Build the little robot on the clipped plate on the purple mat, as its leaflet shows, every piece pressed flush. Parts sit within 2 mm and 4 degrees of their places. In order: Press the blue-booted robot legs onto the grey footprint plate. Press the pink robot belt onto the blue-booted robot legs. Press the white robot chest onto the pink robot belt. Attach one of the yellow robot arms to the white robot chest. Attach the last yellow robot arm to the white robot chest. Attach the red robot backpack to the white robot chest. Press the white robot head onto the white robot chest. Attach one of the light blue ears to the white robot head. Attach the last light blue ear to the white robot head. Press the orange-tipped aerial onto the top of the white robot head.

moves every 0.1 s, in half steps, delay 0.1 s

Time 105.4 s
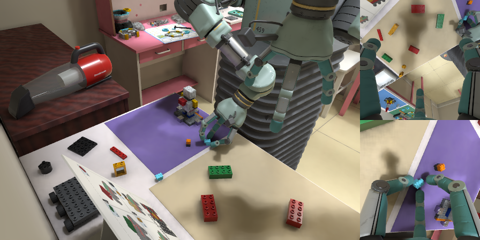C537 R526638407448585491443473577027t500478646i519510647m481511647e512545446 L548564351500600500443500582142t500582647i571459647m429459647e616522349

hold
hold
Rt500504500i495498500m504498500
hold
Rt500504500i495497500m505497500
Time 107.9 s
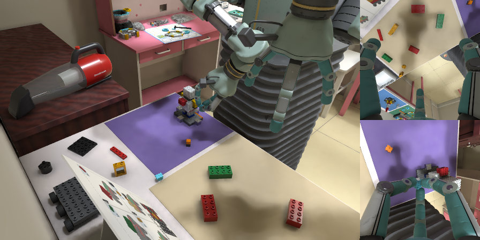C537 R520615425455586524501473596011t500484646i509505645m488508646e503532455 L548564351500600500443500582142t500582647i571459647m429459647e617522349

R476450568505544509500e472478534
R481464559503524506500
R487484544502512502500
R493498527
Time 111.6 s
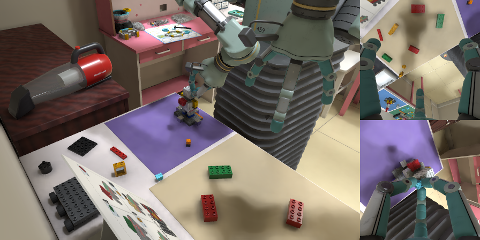C537 R515612438457581539529472591010t500485646i510506645m491508645e498531460 L548564351500600500443500582142t500582647i571459647m429459647e616522349

R501488504t500503498i498499499
R501488504t500503499m502497499
R502488502i499500500
Rt500503499
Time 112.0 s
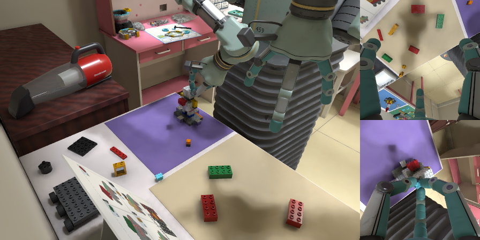C537 R515611438457582539529472591010t500484646i508505644m489508646e498530460 L548564351500600500443500582142t500582647i571459647m429459647e617522349

Ri499500500
Rt500502499m501498499
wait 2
Rt500501500m500499500
Rt500499500i501501500m499500500
Rt500497500i503501500m498501500
Rt500496500i504502500m497502500
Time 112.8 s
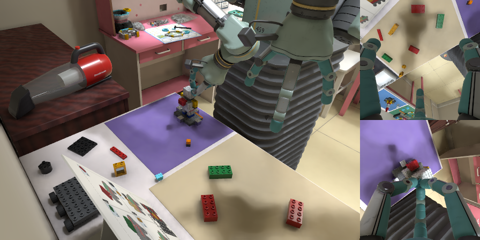C537 R515610438457582539529472591008t500486646i508505644m490507645e498529460 L548564351500600500443500582142t500582647i571459647m429459647e617522349

Rt500495500i505502500m496502500
Rt500497500
R501498504i504503501m496501500
R500496502t500498501i506504502m495502501
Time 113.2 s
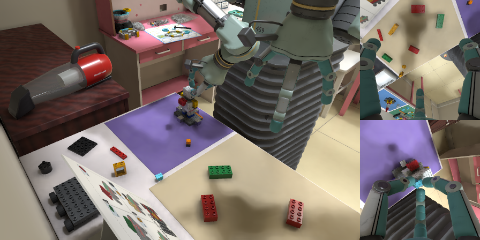C537 R515610438457582539529472591017t500481646i513507644m487509645e498529460 L548564351500600500443500582142t500582647i571459647m429459647e617522349

R502490488t500497501
R502482467498500500500m497501501
R493488430486504502500i502501501
R479500400470510504500m498500501
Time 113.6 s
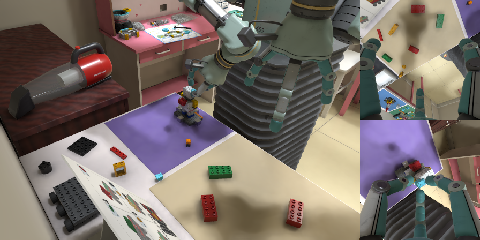C537 R515608434457582538529472592026t500478647i518510646m482511646e499529460 L548564351500600500443500582142t500582647i571459647m429459647e617522349

R465516383450516504500
R457526384434520504500i501500500
R452534391426522503500e458566521
R450540393423524500500e453580528
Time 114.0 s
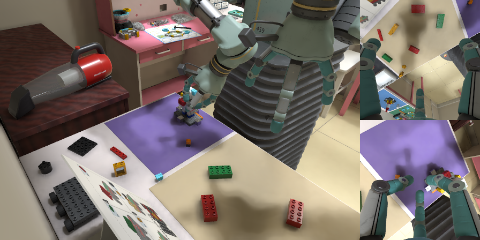C537 R509613411459590513540505592027t500478647i519511647m481511647e497535459 L548564351500600500443500582142t500582647i571459647m429459647e617522349

R450544395423524498500e455592530
R450548395425526493500e460602531
R448552396426524491500e469608526 Le496502499
R447556398434522490500e486598514
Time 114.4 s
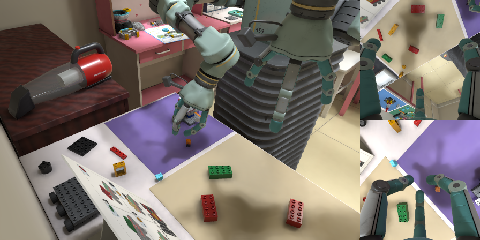C537 R502620393461591483552537577028t500478647i519511647m481511647e492546462 L548564351500600500443500582142t500582647i571459647m429459647e617522349

R450554410453514494500e502580502
R458548427473506497500e518560484
R471536449e522544481
R484526470
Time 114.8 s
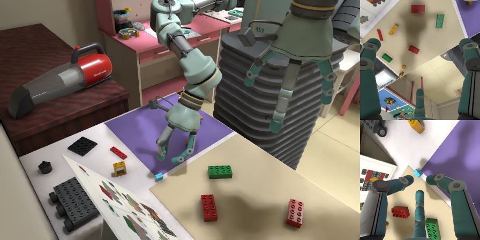C537 R493629377463585463559552561028t500478647i519511647m481511647e491560463 L548564351500600500443500582142t500582647i571459647m429459647e617522349

R493512489498500500500
R498504498
hold
hold
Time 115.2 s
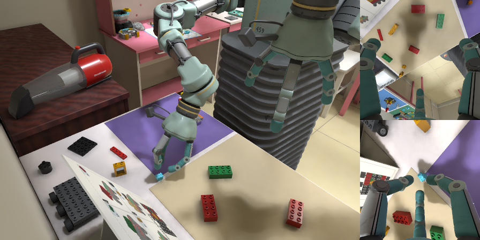C537 R492632374463585463559553561028t500478647i519511647m481511647e493564461 L548564351500600500443500582142t500582647i571459647m429459647e617522349

hold
R498504500500502500500
R496512497498506500500
R493520493
R491522493498506500500
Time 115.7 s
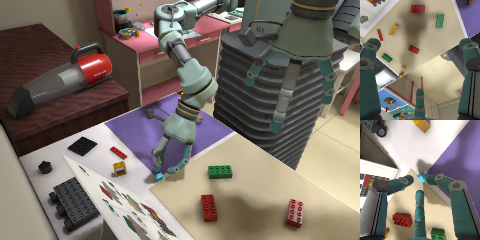C537 R491634373462585463561553559028t500478647i519511647m481511647e494566460 L548564351500600500443500582142t500582647i571459647m429459647e617522349

R489520493
R491516495
R496510497500500500500
R498504498
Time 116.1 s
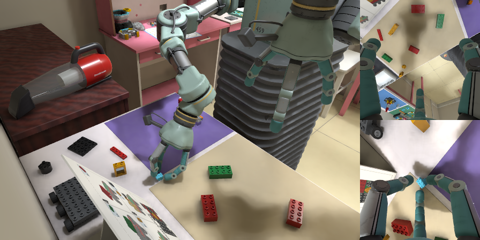C537 R489638371461585463562553558028t500478647i519511647m481511647e496569459 L548564351500600500443500582142t500582647i571459647m429459647e617522349

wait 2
R501498504
Rt500505500i496498500m505498500
hold
Rt500505500i496498500m505497500
